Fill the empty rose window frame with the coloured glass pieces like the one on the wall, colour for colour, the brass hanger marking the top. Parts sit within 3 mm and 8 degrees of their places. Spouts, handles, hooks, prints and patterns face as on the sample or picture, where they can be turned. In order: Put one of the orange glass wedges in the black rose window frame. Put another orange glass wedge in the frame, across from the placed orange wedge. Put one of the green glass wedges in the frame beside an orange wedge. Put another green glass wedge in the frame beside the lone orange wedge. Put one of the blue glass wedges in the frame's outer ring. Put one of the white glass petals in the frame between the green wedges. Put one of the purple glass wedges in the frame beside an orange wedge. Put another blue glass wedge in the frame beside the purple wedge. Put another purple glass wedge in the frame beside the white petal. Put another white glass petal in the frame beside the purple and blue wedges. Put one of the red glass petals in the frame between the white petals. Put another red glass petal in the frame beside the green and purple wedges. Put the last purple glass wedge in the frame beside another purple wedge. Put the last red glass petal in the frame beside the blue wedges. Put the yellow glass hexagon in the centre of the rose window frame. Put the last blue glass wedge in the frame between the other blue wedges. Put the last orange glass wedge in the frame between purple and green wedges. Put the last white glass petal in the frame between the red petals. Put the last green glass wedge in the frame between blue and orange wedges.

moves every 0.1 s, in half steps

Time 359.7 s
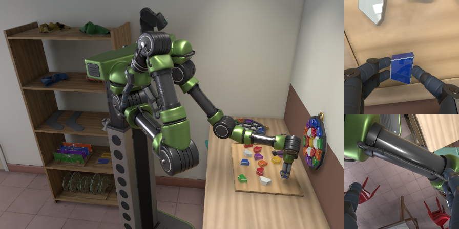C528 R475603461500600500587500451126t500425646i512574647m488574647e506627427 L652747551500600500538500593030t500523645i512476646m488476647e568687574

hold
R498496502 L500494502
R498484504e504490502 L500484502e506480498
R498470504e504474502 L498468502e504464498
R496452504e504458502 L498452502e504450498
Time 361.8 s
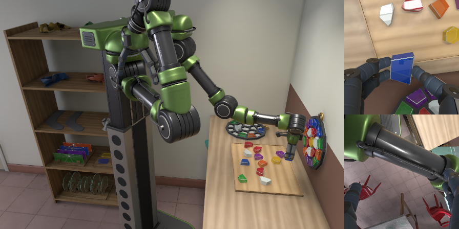C528 R475573461500600500587500451126t500425646i512574647m488574647e506597427 L652717551500600500538500593030t500523645i512476646m488476647e568657574

hold
B499503499
B495511495
B489524488
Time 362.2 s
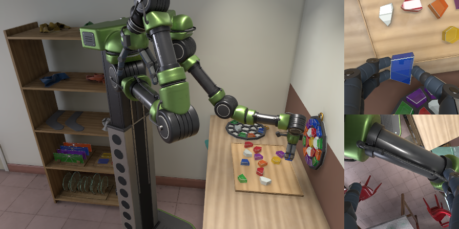C528 R474573463500600501587501450126t500425646i512574647m488574647e505597429 L652717551500600501539499592030t500523645i512476646m488476647e568657576

B483537482
B480547478
B477553476
B476554475
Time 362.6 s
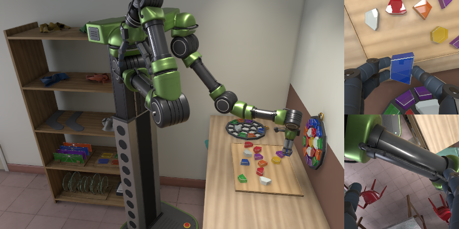C528 R470572488500600500583500445126t500425646i512574647m488574647e500596447 L653717563500600500545500589030t500523645i512476646m488476647e571657590

B478551476
B481545478
B485535483
B490523489
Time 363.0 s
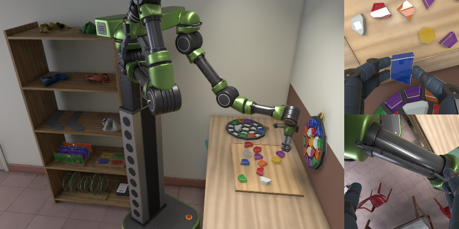C528 R468572508500600500580500440126t500425646i512574647m488574647e494597467 L655717572500600500550500586030t500523645i512476646m488476647e575657604

B496510495
hold
hold
hold
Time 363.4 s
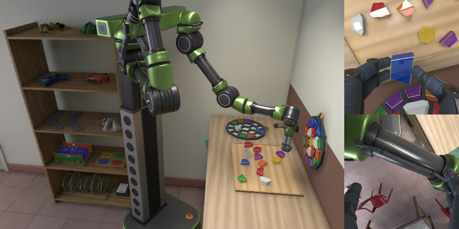C528 R468573507500600500579501439126t500425646i512574647m488574647e493597469 L655717570500600500551500586030t500523645i512476646m488476647e576657606

hold
hold
hold
hold
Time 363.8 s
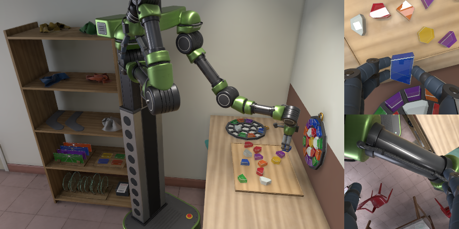C528 R467573508500600500580500439126t500425646i512574647m488574647e493597469 L655717571500600500551500586030t500523645i512476646m488476647e576657606

hold
hold
hold
hold
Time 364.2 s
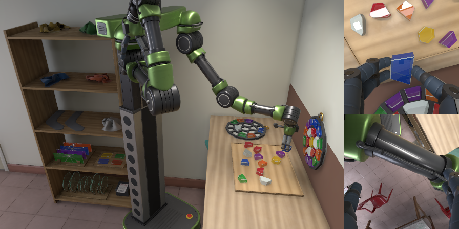C528 R468573508500600500580500439126t500425646i512574647m488574647e493597469 L655717571500600500551500586030t500523645i512476646m488476647e576657606

L498500529500502500500
L497504555
L497510585500504500500
L498512604500506500500
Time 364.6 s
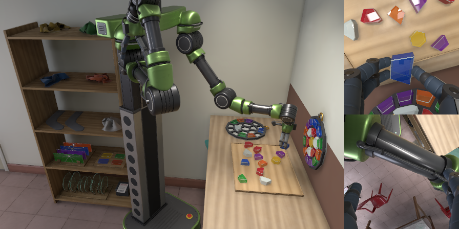C528 R467573508500600500580500439126t500425646i512574647m488574647e493597469 L655718581500600500552500585030t500523645i512476646m488476647e573661611

L497516620500508500500
L496518630500510500500
L497520634500510500500
L497520634500512500500
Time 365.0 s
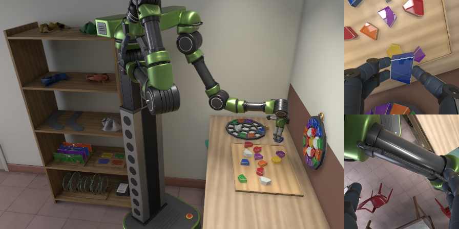C528 R467573508500600500579500439126t500425646i512574647m488574647e493597469 L655722603500600500557500582030t500523645i512476646m488476647e567669623

L497522634500512500500
L495522634500512498500
L495522634500512498500
L495524634500514500500
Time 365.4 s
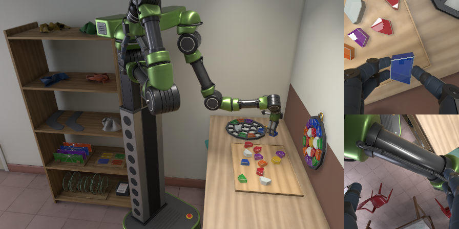C528 R468573508500600500579500439126t500425646i512574647m488574647e493597469 L654726627500600499563501577030t500523645i512476646m488476647e560674634

L497524634502514500500
L497526634502514500500
L496526632500514498500
L496526632500514498500
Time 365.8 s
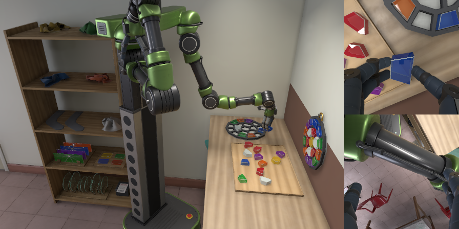C528 R468573508500600500579500439126t500425646i512574647m488574647e493597469 L654731651500600499570501571030t500523645i512476646m488476647e556676641

L496528632500512498500
L496528632502512500500
L496530632502512500500
L496530632502512500500
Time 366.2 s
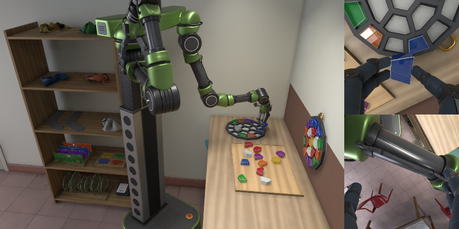C528 R468573508500600500579500439126t500425646i512574647m488574647e493597469 L654737675499600500575501566030t500523645i512476646m488476647e556676648

L495532632500510498500
L496534630500510498500
L497532622500510498500
L495532612502508500500
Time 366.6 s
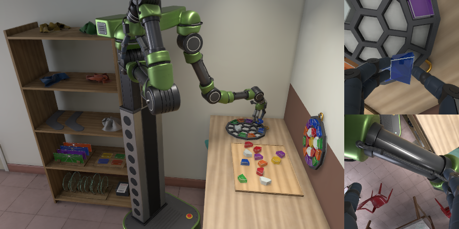C528 R468573508500600500579500439126t500425646i512574647m488574647e493597469 L654743697500600499580501561030t500523645i512476646m488476647e559674656

L497530594502506500500
L495526572
L497516543
L497506519
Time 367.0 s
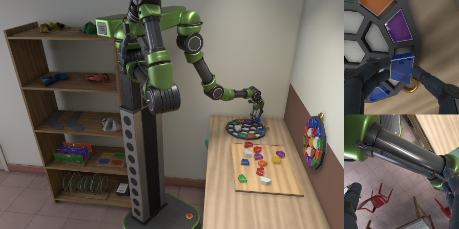C528 R468573508500600500579500439126t500425646i512574647m488574647e493597469 L653748709499600500581501559030t500523645i512476646m488476647e564671663

hold
hold
Lt500492498m500509497
hold
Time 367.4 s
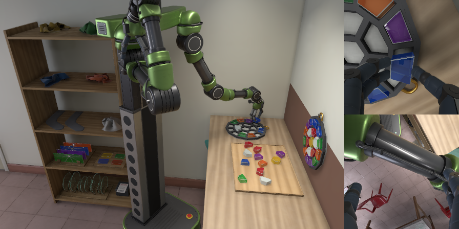C528 R468573508500600500579500439126t500425646i512574647m488574647e493597469 L653748709500600500581500559030t500524645i512476646m488477646e564671663

hold
L498496498
L498496498500502500500
hold
hold
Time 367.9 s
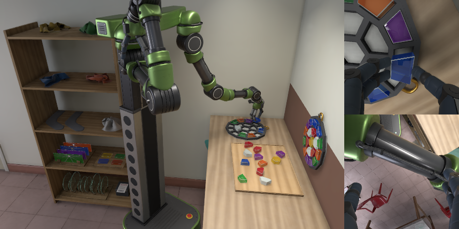C528 R468573508500600500579500439126t500425646i512574647m488574647e493597469 L653748709500600500581500558030t500524645i512477646m488477646e564671663

hold
L496514503
L497528507500502500500
L497536507
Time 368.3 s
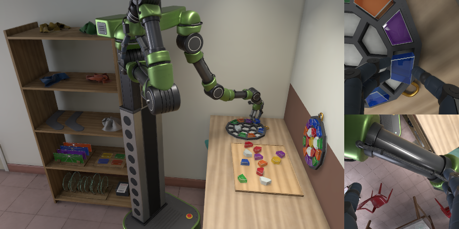C528 R468573508500600500579500439126t500425646i512574647m488574647e493597469 L653751710499600500582500558030t500524645i512477646m488477646e564670663

L498532502t500493498i500506498m500506498
L496524501t500498500i500502500m500502500
L498516500t500501500i500499500m500499500
Lt500502500i500498500m500498500
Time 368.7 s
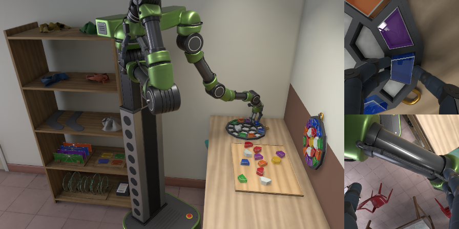C528 R468573508500600500579500439126t500425646i512574647m488574647e493597469 L653756710499600500582501558033t500525646i512476647m488476647e566669664

Lt500503500i500497500m500497500
Lt500504500i500496500m500496500
Lm500497500
hold
L498494500m500499500
L498474500
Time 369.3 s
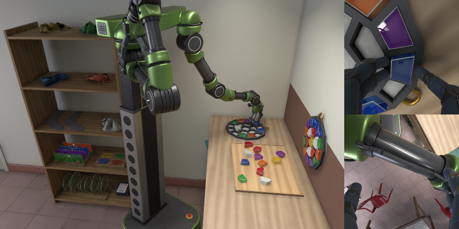C528 R468573508500600500579500439126t500425646i512574647m488574647e493597469 L653755710499600500582500558041t500529646i512471647m488472647e566669665

L497454496t500502500i500498500m500498500
L499450478
L503460455500502500500
L507472428500504500500
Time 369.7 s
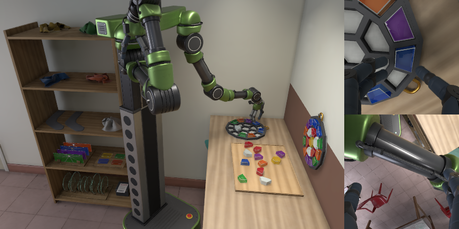C528 R468573508500600500579500439126t500425646i512574647m488574647e493597470 L654748707500600500582500557044t500531646i512470647m488470647e563671662

L510478409500506500500
L513484393498506500500
L516486380498506500500
L517490374500508500500
